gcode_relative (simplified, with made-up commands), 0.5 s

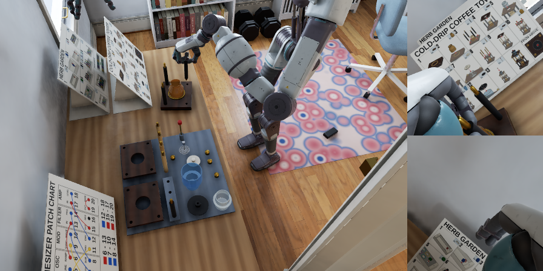R 817 -219 463, 0 0 -100, 100 0 0, 119, tips 21 -14 152, 30 130 154, 6 130 155. L 490 -96 168, 8 1 -100, -95 30 -8, 3, tips 27 -40 133, 27 -72 135, 9 -56 79. Base. Camera 881 1011 1162, -24 -55 -80, -91 41 -1

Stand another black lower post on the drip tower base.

T2 G91 G1 X-1.1 Y-3.1 Z-7.0 A0.0 B0.0 C0.0 S0.0
